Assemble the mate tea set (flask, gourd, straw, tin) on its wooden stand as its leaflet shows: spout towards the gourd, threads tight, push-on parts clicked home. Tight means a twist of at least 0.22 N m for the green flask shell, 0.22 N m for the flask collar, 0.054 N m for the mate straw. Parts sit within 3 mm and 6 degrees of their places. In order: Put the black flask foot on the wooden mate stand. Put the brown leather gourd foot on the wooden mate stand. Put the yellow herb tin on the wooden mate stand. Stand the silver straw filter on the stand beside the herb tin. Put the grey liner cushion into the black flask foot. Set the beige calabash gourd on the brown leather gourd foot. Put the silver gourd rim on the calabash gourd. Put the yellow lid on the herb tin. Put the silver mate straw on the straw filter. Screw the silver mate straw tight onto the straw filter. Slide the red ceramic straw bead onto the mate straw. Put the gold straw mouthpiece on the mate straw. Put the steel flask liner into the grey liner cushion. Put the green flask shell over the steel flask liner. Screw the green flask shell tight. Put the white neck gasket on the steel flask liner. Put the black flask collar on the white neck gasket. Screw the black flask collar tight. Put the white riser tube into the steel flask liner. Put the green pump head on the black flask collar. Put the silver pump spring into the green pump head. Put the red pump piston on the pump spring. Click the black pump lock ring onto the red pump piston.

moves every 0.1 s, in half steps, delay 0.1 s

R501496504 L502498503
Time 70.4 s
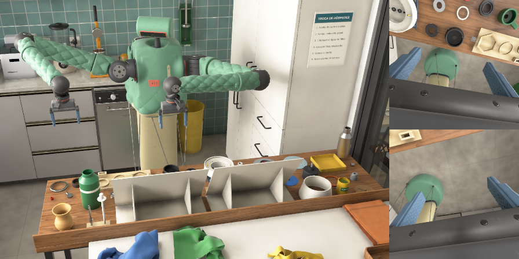C529 R339749718500600500402500478110e266671820 L477741698500600500402500478110e588700757

B502500500
B507500500
R503498500 B513501500
B519501500
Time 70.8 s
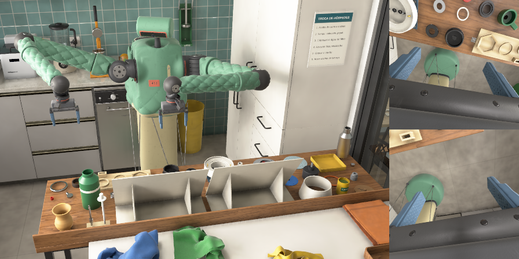C529 R340749716500600500402500478110e267671816 L477741696500600500402500478110e589700755

L503500498 B525501500
B530502500
B534502500
B535502500
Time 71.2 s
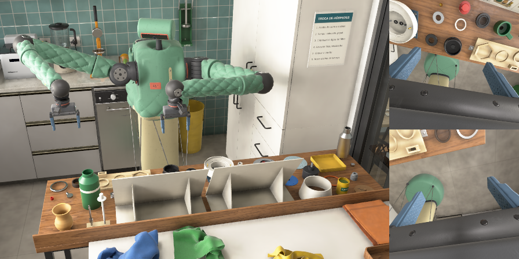C529 R343749703500600500402500478110e270671805 L481741683500600500402500478110e592700743

B537502501
B536502501
B534502500
B531502500
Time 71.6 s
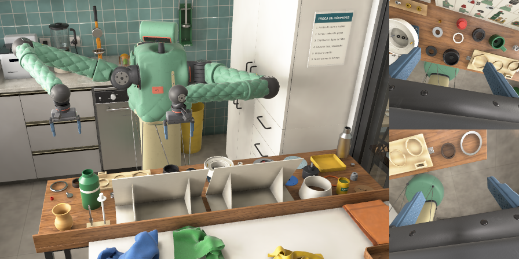C529 R347749689500600500402500478110e274671791 L485741669500600501403500478110e596700729

B528502500
B523501500
R501496504 B516501500
B509501500
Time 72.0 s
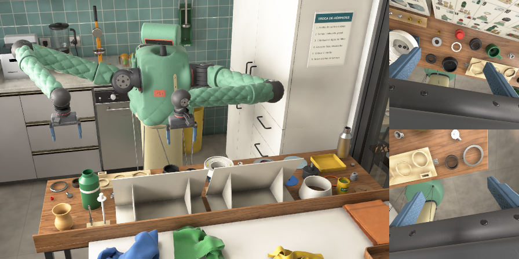C529 R350749679500600500402500478110e277671782 L488741659500600501403500478110e599700719

hold
hold
hold
hold
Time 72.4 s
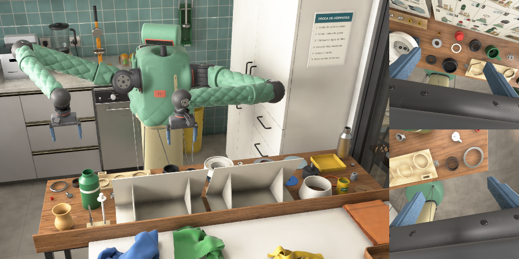C529 R350749679500600500402500478110e277671781 L488741659500600500403500478110e599700718

hold
hold
hold
hold
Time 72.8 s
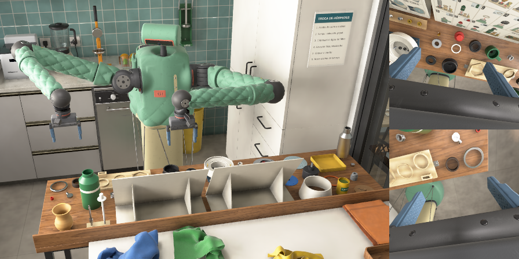C529 R350749678500600500402500478110e277671780 L488741659500600501403500478110e599700718

R501496504
hold
L501494502
Re497506482 L501492502e493498493
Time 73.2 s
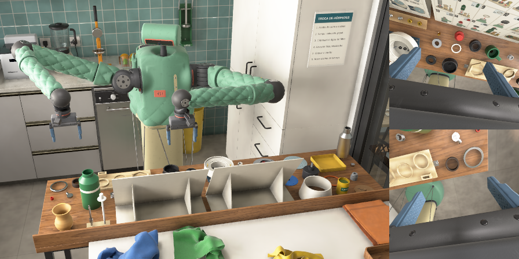C529 R350749679500600500402500478110e277671780 L488741659500600500403500478110e599700718

R502498503 L501486502e493494493
L502484503e494488495
Re496502481 L502482503e493488493
Re496498481 L502476503e493486493
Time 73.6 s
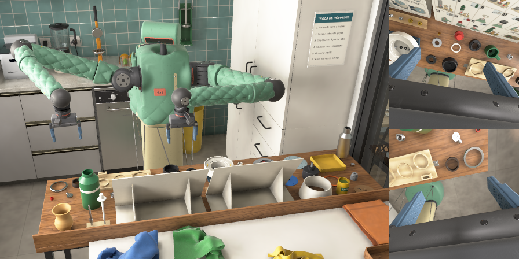C529 R350749679500600500402500478110e277669779 L488738659500600500403500478110e599697718

Re496496481 L502474503e493484493
Re495496479 L502472503e493480493
Re494494477 L502468503e491476494
Re494492477 L500466503e491472494
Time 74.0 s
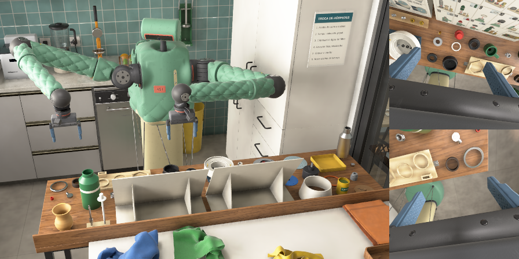C529 R350749679500600500402500478110e277665778 L488732659500600500403500478110e599691718

Re496494476 L502466503e491472494
R501498504e496494476 L502462503e493470493
Re493492476 L502460503e493468493
Re494490475 L500456503e491464491
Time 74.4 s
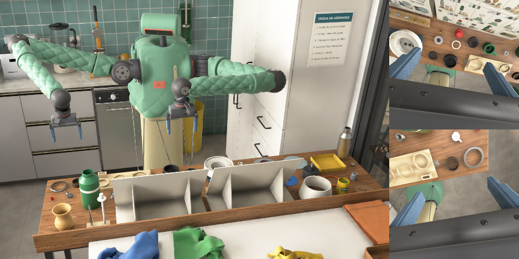C529 R350749679500600500402500478110e276660776 L488725659500600500403500478110e599684718

Re493492473 L501456502e490462492
Re493494473 L502454503e493462493
Re493494473 L502454503e493462493
Re493494473 L502450503e491458494
